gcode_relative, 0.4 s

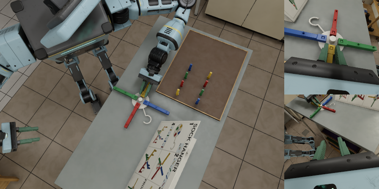R 458 -314 171, 11 81 -58, 99 -13 0, 37. L 436 202 28, 47 -64 -61, -81 -58 -2, 21. Base. Camera 846 37 1058, -36 14 -92, 43 90 -4

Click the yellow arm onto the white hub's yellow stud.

T2 G91 G1 X0.0 Y-0.1 Z-4.7 A0.0 B0.0 C0.0 S0.3
